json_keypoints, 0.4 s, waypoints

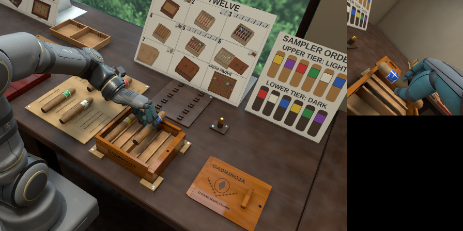R 350 -132 88, 0 -46 -89, -1 -89 46, 7, tips 14 26 104, 13 54 105, 6 37 53. Base. Camera -89 -425 656, 63 33 -71, 53 -85 8
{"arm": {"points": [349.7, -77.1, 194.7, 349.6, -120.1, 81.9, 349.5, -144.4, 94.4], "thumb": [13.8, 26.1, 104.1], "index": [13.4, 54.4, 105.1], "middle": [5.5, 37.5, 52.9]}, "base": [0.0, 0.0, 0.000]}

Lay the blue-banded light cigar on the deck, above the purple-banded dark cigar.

{"arm": {"points": [337.3, -102.7, 182.5, 337.0, -153.7, 73.4, 336.9, -171.1, 83.4], "thumb": [14.7, 36.1, 101.1], "index": [14.8, 43.8, 102.2], "middle": [5.5, 37.6, 52.9]}}
